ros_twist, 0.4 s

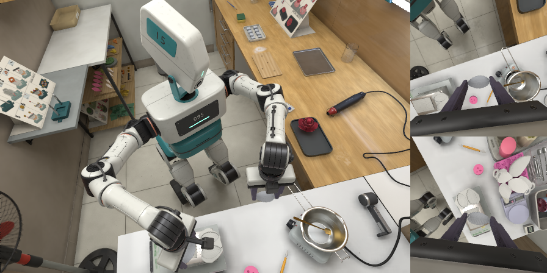R 544 -291 238, 0 0 -100, 59 -81 0, 68. L 542 13 237, 0 0 -100, 52 86 0, 64. Base. Camera 731 -242 990, -55 24 -80, 54 84 -12

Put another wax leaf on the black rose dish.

right_twist: {linear: {x: 0.000, y: -0.001, z: -0.001}, angular: {x: 0.01, y: -0.01, z: 0.00}}
right_gripper: {position: 0.066}
left_twist: {linear: {x: 0.001, y: 0.001, z: 0.000}, angular: {x: 0.00, y: 0.00, z: 0.00}}
left_gripper: {position: 0.062}
cmd_vel: {linear: {x: -0.033, y: -0.004}, angular: {z: 0.562}}
